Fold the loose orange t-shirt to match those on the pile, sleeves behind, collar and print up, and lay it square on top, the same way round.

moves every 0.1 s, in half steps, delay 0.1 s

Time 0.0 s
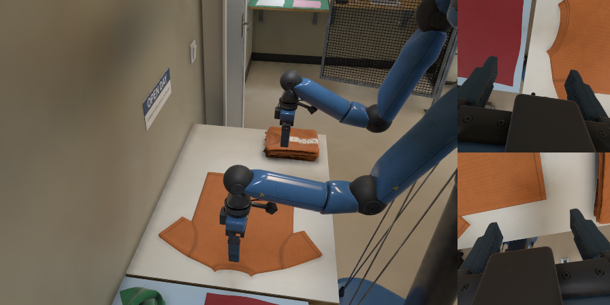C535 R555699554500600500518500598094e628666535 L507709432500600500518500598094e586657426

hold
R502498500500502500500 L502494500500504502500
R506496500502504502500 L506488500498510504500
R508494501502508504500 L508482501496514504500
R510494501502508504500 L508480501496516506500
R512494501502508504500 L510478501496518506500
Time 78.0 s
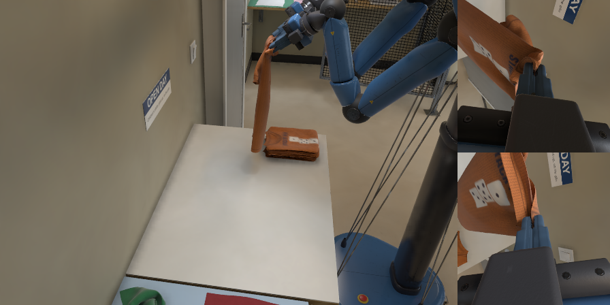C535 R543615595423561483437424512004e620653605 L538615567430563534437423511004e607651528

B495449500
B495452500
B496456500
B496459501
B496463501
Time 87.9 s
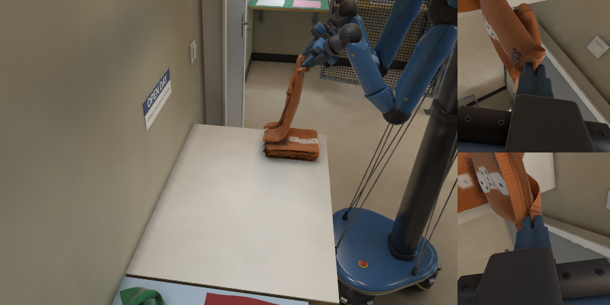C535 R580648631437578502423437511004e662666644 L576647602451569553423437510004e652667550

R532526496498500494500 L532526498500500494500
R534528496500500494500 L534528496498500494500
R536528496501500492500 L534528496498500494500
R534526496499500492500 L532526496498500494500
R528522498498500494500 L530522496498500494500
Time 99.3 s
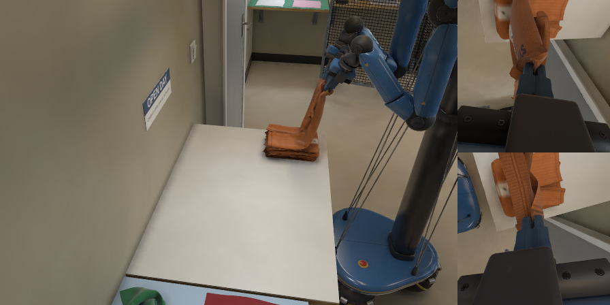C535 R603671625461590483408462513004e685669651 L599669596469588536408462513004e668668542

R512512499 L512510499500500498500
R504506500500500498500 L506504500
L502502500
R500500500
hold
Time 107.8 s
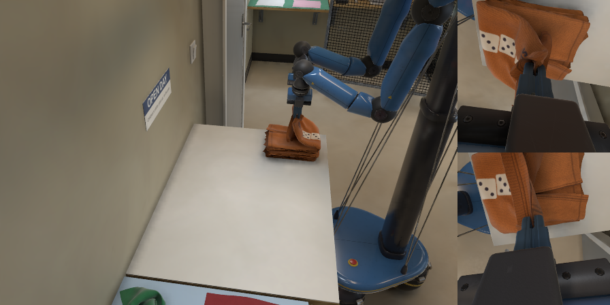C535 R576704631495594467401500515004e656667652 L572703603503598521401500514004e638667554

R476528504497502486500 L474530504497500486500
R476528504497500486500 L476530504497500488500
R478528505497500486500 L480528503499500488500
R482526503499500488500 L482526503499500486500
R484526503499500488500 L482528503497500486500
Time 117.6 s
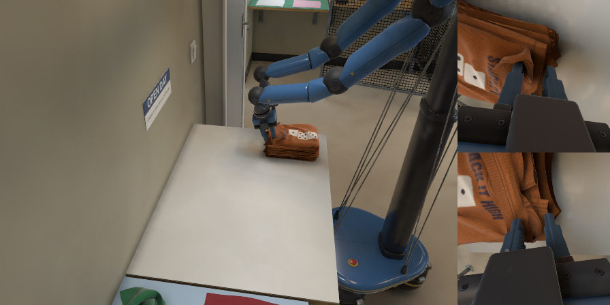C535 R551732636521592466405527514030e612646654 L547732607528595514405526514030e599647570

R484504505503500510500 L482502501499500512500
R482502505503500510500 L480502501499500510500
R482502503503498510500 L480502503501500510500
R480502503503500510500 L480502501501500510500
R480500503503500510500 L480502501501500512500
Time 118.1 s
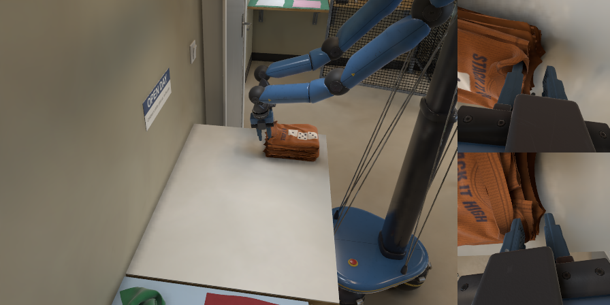C535 R546733637511595470402516514030e614647654 L542733607518597515402516514030e600648569

R480500505503500510500 L478500501501500512500
R480500505503500512500 L480500501501500512500
R478500505501500512500 L476498502501500512500
R476500504501500514500 L474498502501500514500
R472496506503500516500 L474498502501498514500
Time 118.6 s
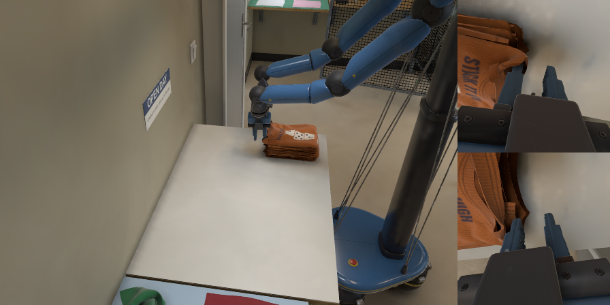C535 R540733638501596472401505514030e614648654 L536733608507598516401505514030e601648569

R476498506503500514500 L476498502501498514500
R480496505501500512500 L480498501503500514500
R486496503501500512500 L486496499503500512500
L492496499501500508500
R500500500
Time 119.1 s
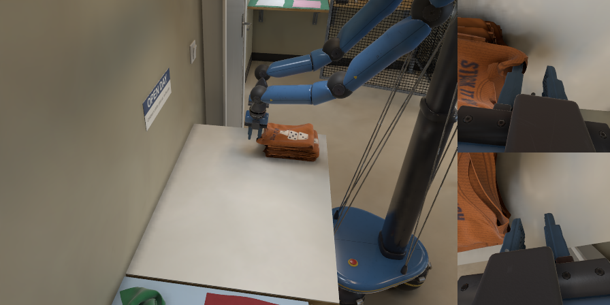C535 R534733640489596474401492514030e616649654 L530733608495598518401492514030e603650568

hold
hold
hold
R502490502502500504500 L504492500500500502500
R508478504504500506500 L508480501504500506500
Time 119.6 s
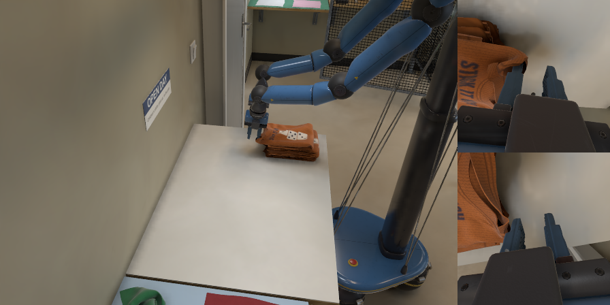C535 R534733640488596474401491514030e616649654 L529732608493598518401491514030e603651568

R516468505504500506500 L512468501506500506500
R518458507504502506540 L518458501508502504540
R521452509506502504540 L522450503508502504540
R523448511506500504540 L524448506508502504540
R525450512506500504540 L524450506510502503540
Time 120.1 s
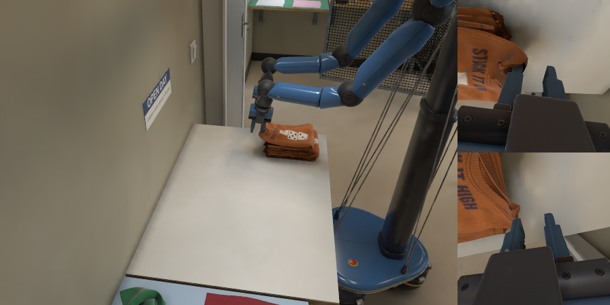C535 R537723642482596478402485515030e627657653 L533723609488597523402485514030e613657564

R527454512506502502540 L526454506510502503540
R529456510508502501537 L530456506508500503540
R534458508508500501500 L534458506508500501540
R541456511506500502500 L542458507508502501540
R549454511506502502500 L548456507510502501540
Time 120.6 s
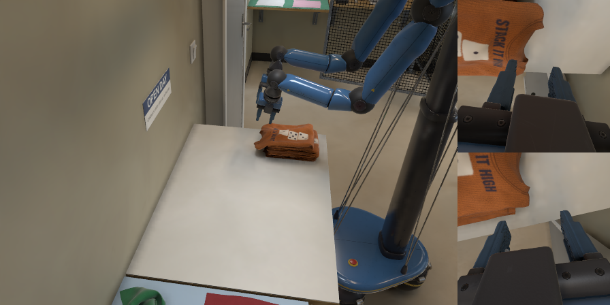C535 R545710645479597485403481514070e637662653 L541710610486594531403481513053e622662560

R555454512508502501500 L554454507510502501527
R559454512510502499500 L558452508510502501500
R559456510510502501500 L560454508508502501500
R558458510508500501500 L560458508508502501500
R556462510508500499500 L556462508508502501500
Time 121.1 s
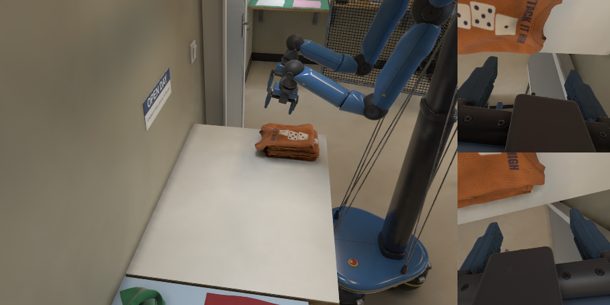C535 R561697648477597493403478515094e650666653 L556697612485591539403479513094e634666556

R552466507508502499500 L550466507508504501500
R546470507506502500500 L544470505508502499500
R538476506504500500500 L538476504506502498500
R526484506504500498500 L526482504
R516490503 L516488501502500500500
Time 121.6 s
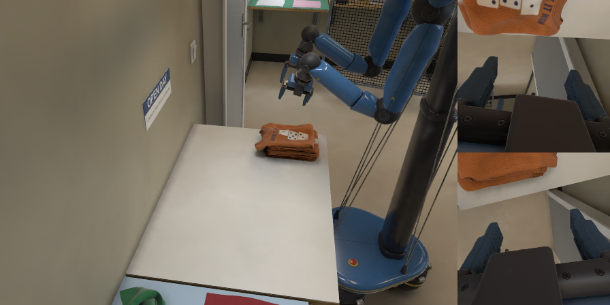C535 R574688650477597499404477514094e659668652 L569688613486588546404477513094e642668552

R508496501 L508496501
hold
hold
hold
R500500498500510500500 L500498496496512506500
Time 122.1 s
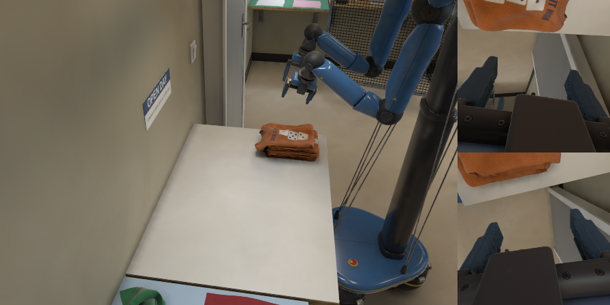C535 R576687650477597500404478514094e660668652 L571687614486587547404477513094e644668552

R500502496498518498500 L503498490489526511500
R503506492496520498500 L505498482489530513500
R503510488496522498497 L508498474489528515500
R503512486498522498500 L510496467487528515500
R505514484498520498500 L513496461487528513500
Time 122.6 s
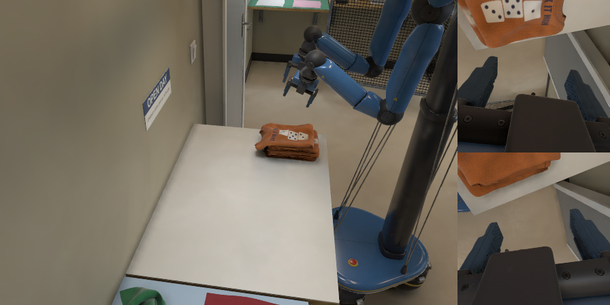C535 R577689648479598502407480531094e660668652 L572686609486590542413468537094e644668551

R505518480496520498500 L515496457489528513500
R505520478496520498495 L515496453489528513500
R505520478496520496500 L515496453487528515500
R505520478496520496500 L515496451487528515500
R504520476496520498500 L517498451487528513500
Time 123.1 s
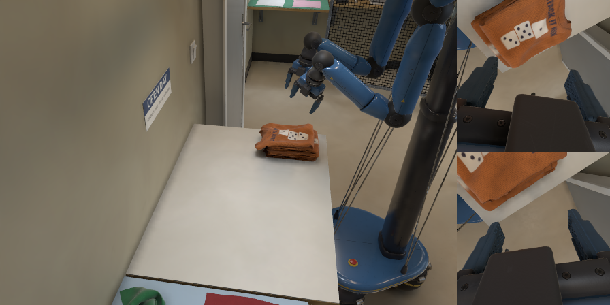C535 R578694643483598503414484549089e661668651 L576685596484592536432463563094e650668548

R506522476496520498500 L517498453487528513500
R505522478498520498500 L519498457487528513500
R503520478498520498496 L517496461489528513500
R503518480496522498500 L516498465489528513500
R501518480496522498500 L516500471487528513500
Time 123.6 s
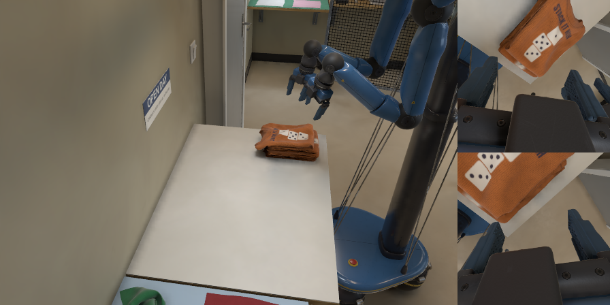C535 R579700636485599503426487566089e661668650 L581684584480593531457464582094e658668545

R501518482496520498500 L516500475489530511500
R501518482498518498500 L515502479494532508500
R501518482498518498500 L515504481494532506500
R501520482498520498500 L517508479494532504500
R501522482498520498500 L517510479494534504500
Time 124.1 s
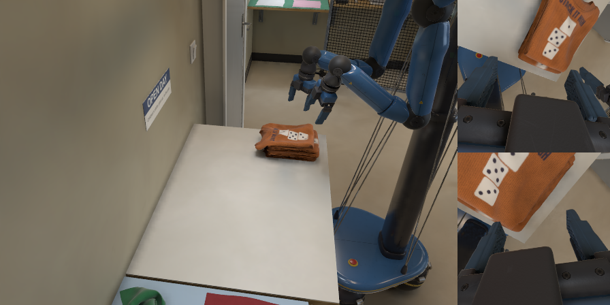C535 R579705631488599504440490579085e661668650 L585685578481594529487468594094e664668544

R501520482498520498497 L517510481494534506500
R501520480496520498500 L519510481494532506500
R499522480496520498500 L519512481494532506500
R499522480498520498500 L517512483494532506500
R499522480498518498500 L517514483494534504500
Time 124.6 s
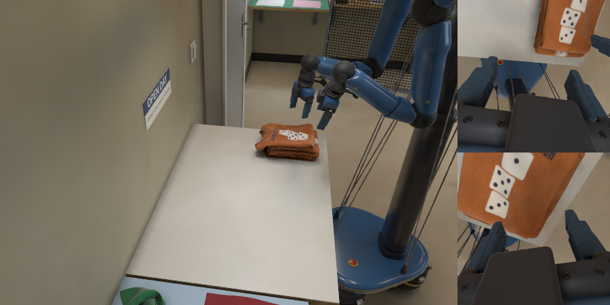C535 R579711626491600504456493590082e659668649 L590688572486595529519474595094e669667544

R499522480498518498500 L517516483494534504500
R501522482498520498500 L519516483494532506500
R501520482498520498500 L519514485494532506500
R501520482498520498497 L517514485494532506500
R501518484496520498500 L515514487492534505500
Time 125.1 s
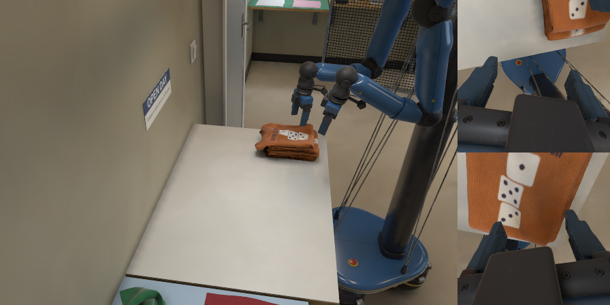C535 R579718621494600504474495596082e657667647 L595692568490596528549481585094e674666544

R499518484496520498500 L515514487492534505500
R499516486498520498500 L515514489494532504500
R499514488498518498496 L513512489494532504500
R501514488498518498500 L511510491494532506500
R501512488498520498500 L510510493494532506500
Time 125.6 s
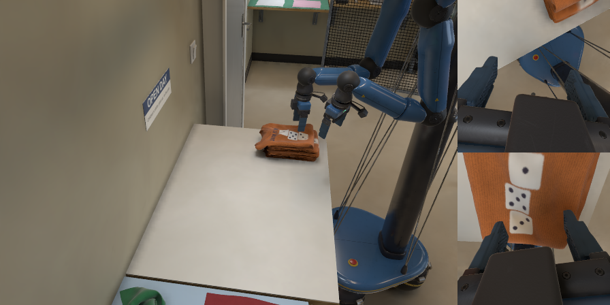C535 R579722617497600502492497600078e655667646 L599696564494597524575489566094e678665545

R501510490498520498500 L508508495494534506500
R498506494498520498500 L506506494494534506500
R500504496498520498500 L504504496494532506500
R500502498498518498500 L502504498494530504500
R500502500498510498500 L500502498496518502500
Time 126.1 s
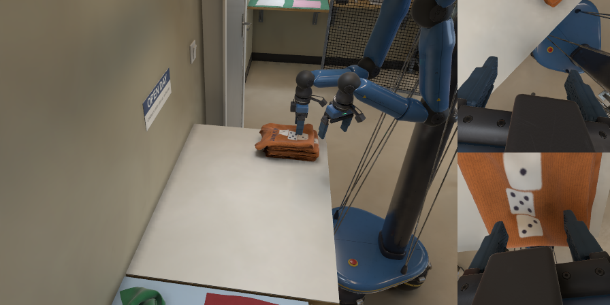C535 R579725614499600501512499599078e653666645 L601698563495598520592496539094e679665544

L500500500
hold
R500500500500500500500 L502498500500500500500
hold
R502502500 L500500500
R502504500
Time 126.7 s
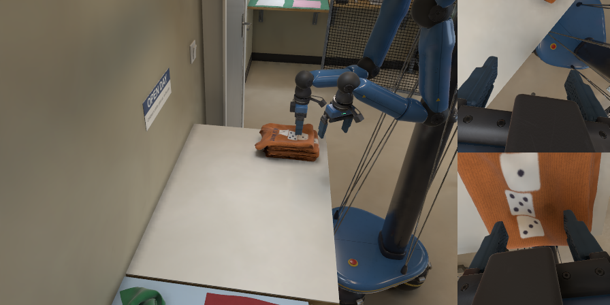C535 R579725615500600500515500599078e653666645 L601698563496598519594497534094e679665544

R500508500
R500514500
R500516500
R502518500
R502520502
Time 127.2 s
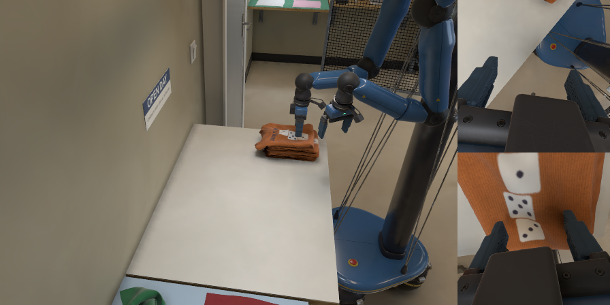C535 R579728615500600500514500599078e653666645 L601698563496598519594497535094e679665544

R500522502
R500520502
R500518500
R502518500
R500514500500500500497
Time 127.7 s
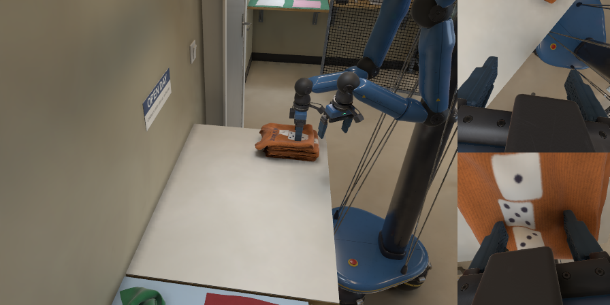C535 R579734615500600501514499599078e653666645 L601698563496598519594497535094e679665544

R500510500
R500506500
R502504500500500500496
hold
hold
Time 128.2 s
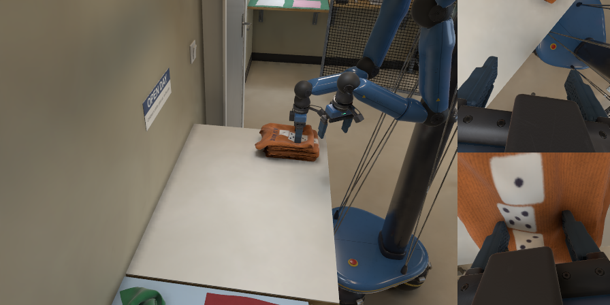C535 R579736615500600501515499599074e652666645 L601698563496598519594497535094e679665544

R500500500
hold
R500502500500500500503
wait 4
R502502500
R504504500500500500497
R506504500
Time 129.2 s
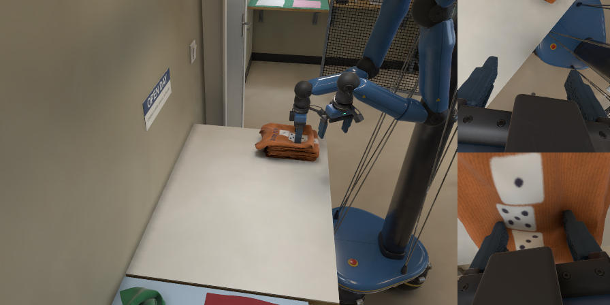C535 R579736615500600501515499599077e652666645 L601698563496598519594497535094e679665544

R508504501
R510504501500500500505
R512502501
R514502503500500498507
R514504503
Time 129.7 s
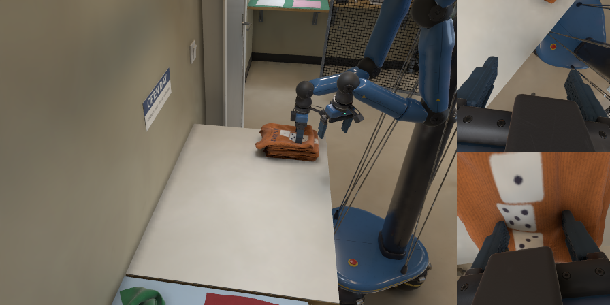C535 R581736615499600500515500599074e654666645 L601698563496598519594497535094e679665544

R514504501
R516502501500500500500
R516502503500500500503
R514504503
R512504503
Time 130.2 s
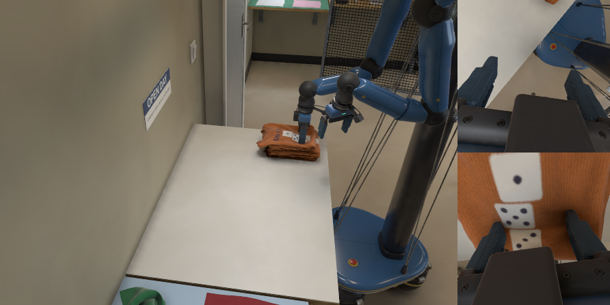C535 R584736615499600500514500599084e657667646 L601698563496598519594497535094e679665544

hold
R508502501
hold
hold
R504504502
